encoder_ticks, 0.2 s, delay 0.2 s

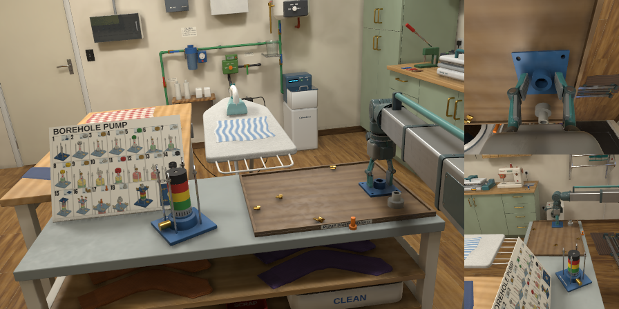R joints 11 88 199 199 0 -88 -11, 893 -159 35, 0 0 -100, 0 -100 0, 49. Torso joints 663. Camera -205 356 581, 94 -5 -35, -9 -99 -8
2169,3048,199,199,2047,1046,1927,49,663

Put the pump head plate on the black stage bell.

2169,3048,199,199,2047,1047,1927,28,663
